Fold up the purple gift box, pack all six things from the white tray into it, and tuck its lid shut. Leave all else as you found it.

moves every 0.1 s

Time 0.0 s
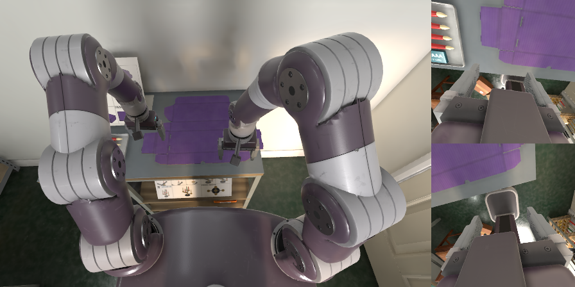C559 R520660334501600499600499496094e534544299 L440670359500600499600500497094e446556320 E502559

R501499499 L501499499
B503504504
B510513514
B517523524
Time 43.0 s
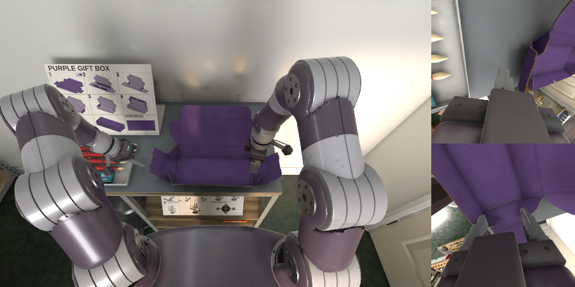C555 R540674349500600500518500598069e542556316 L433680353551586507586450491000e422572318 E500555

R521502497500477500500
R508500498500492500500 L501499499
R502499499500499499500
hold
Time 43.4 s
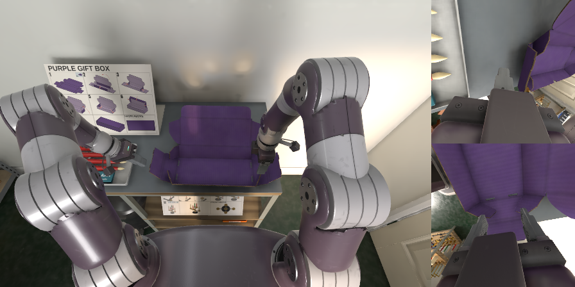C555 R544675349500600500504500600069e545556316 L433680353551586507586450491000e422572318 E500555

R500500500
hold
hold
R501499498
L501499498
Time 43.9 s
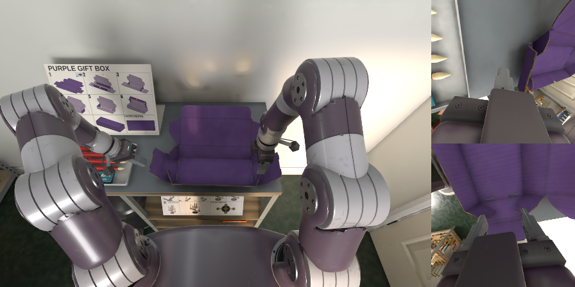C555 R544675349500600500504500600069e545556316 L433680353551586507586450491000e422572318 E500555

hold
hold
hold
R500504501500500500507 L520505498
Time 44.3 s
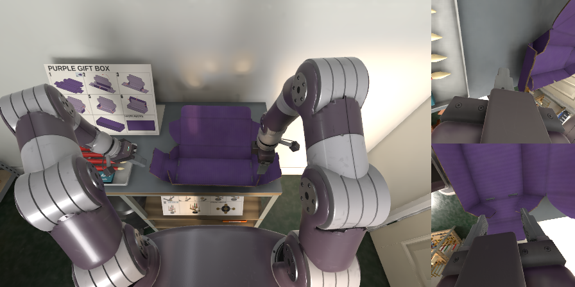C555 R544675349500600500504500600071e545556316 L434680353550586507586450492000e422572318 E500555

R500508502500500500513 L538508498
R500510502 L536500498
R500510502500500500486 L526489498
R499508498 L521485498
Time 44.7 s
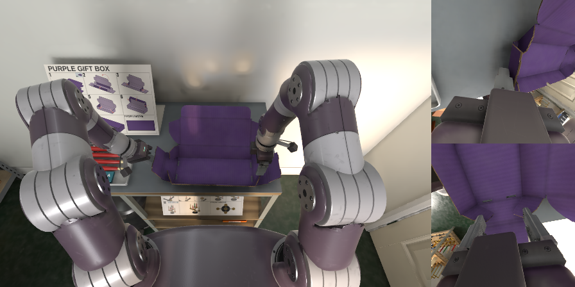C555 R543678351501600501504499600067e544558319 L448679352550586507587451492000e429569319 E500555

R497509494499500501478 L520486499
R494509495499499501500 L521489500
R492509497499499501485 L522491500
R490512497 L514494499
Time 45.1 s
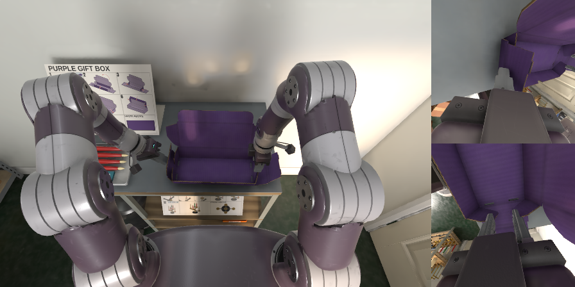C555 R541679350501600501504499600037e543559319 L456675352550586507587451491000e436565318 E500555

R490511498499500501486 L506497499
R490513498 L506500500
R492510498499500501492 L511500500
R494512498 L512502499
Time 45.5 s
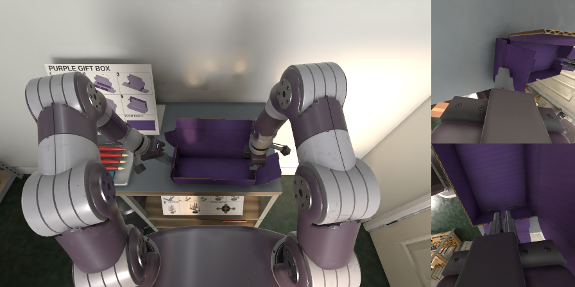C555 R538681350501600500505500600009e542561321 L460675352550586507586450491000e438564318 E500555

R496509499 L511505499
R497508499 L508507499
L506507499
L504506499
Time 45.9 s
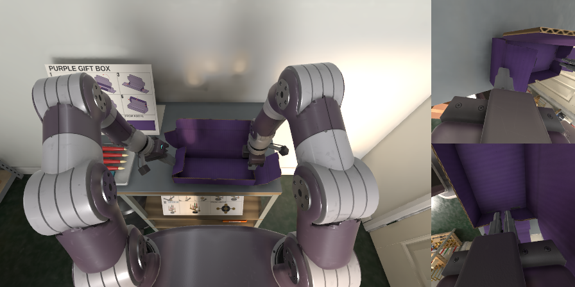C555 R537682350500600500504500600009e541562321 L462676352551586508586450491000e440565319 E500555

hold
hold
L505506500499500506500
L507507500498499512500
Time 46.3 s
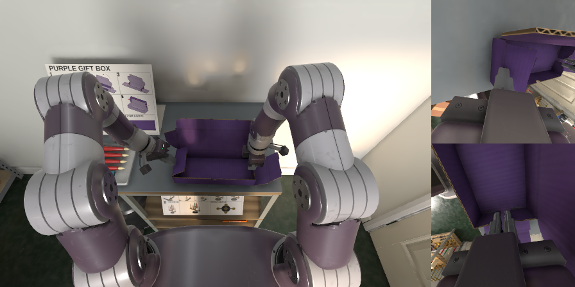C555 R537682350500600500504500600009e541562321 L463676352546589507589455492000e442564319 E500555

L508509500498498517500
L507509500498498517500
L505508501499499511500
hold
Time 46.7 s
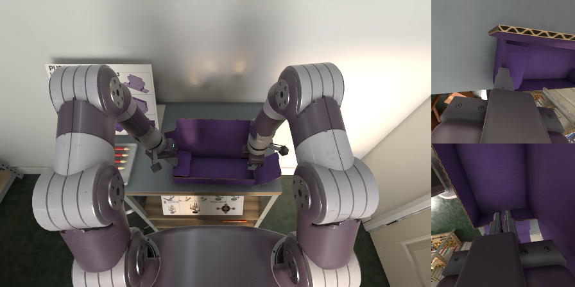C555 R537682350500600500504500600009e541562321 L463677352527596506596473494000e450560319 E500555

hold
hold
hold
R507505499
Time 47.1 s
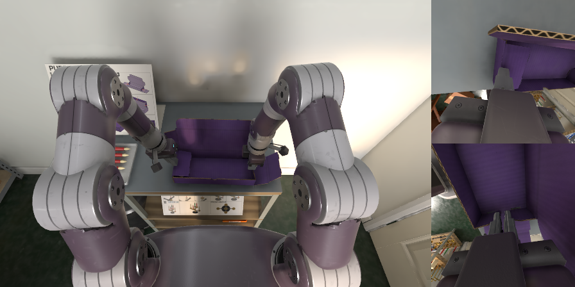C555 R538682350500600500504500600009e541562321 L464677352528596505596473494000e450560319 E500555

R511502499
R511499499
R506494499
R498482499499503501500
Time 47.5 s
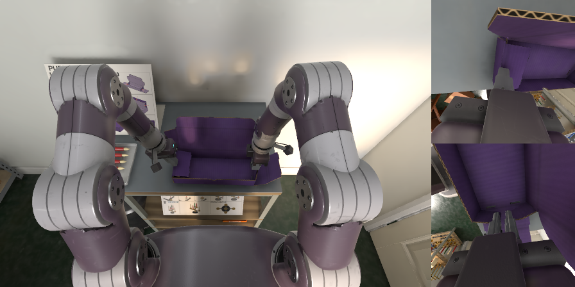C555 R540679349500600500505500600012e543560320 L463677352528596505596473494000e450560319 E500555

R488472499497508503496
R472479498493517507500
R458491498490526511489
R450496498488531514500
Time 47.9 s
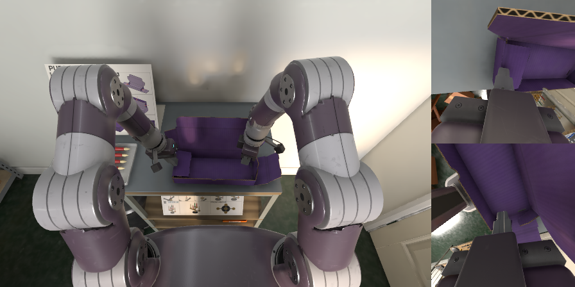C555 R527672349488599491533512594000e541556317 L463677352528596505596473494000e450560319 E500555

R449497499488533514500
R449498500488533514500
R449498500488532515500
R449500502488532515500
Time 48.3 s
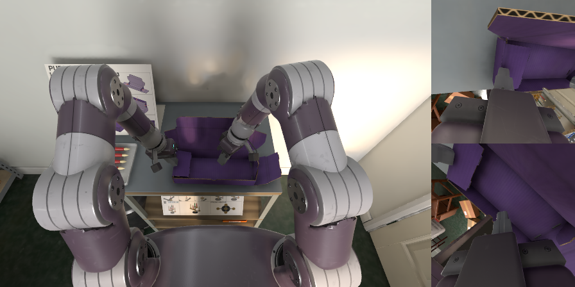C555 R505671349463592487567536565000e536560320 L464677352528596505596473494000e450560319 E500555

R450501504488532515500
R450502505488532514500
R450502506488533514500
R450502505488533515500
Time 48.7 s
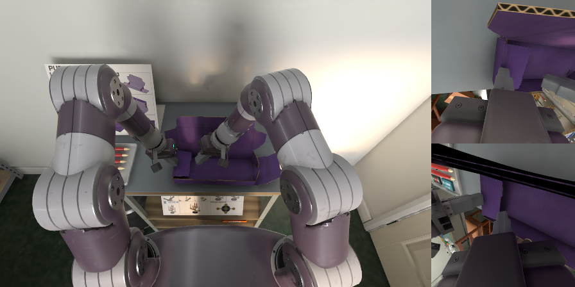C555 R483672351442581494579558520000e529565321 L464677352528596505596473494000e450560319 E500555

R454502505489530514500
R472501503493519509500
R490500502
R499499501500502501500
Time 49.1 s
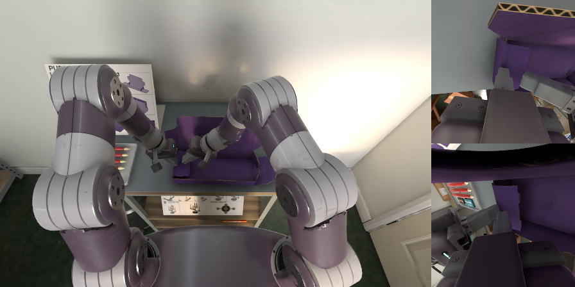C555 R473673352434575502575567498000e524569321 L464677352528596505596472494000e450560319 E500555

hold
hold
R503510499500500502500
R504521499
